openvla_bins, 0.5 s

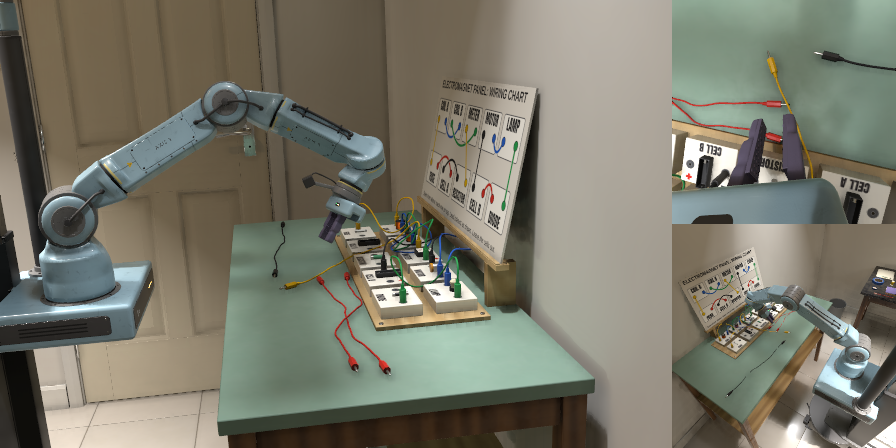R -24 23 1520, -47 88 -4, -47 -21 86, 21. Base. Camera 1304, -6 -97 -25

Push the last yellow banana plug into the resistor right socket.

79 171 114 96 94 171 73 128 128 128
